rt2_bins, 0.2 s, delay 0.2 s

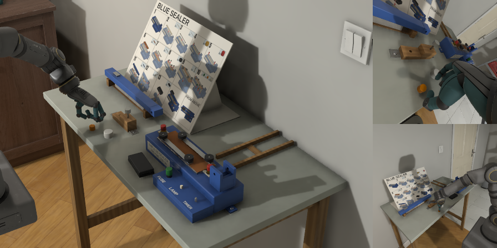R 433 96 35, 0 0 -100, 55 -84 0, 18, tips 14 18 90, 14 61 92, 5 37 63. Base. Camera -154 -1374 1018, 45 71 -54, 84 -54 0

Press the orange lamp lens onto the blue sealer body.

0 131 130 113 128 128 128 197 128 128 128 128 128 128 128 128 128 128 128 128
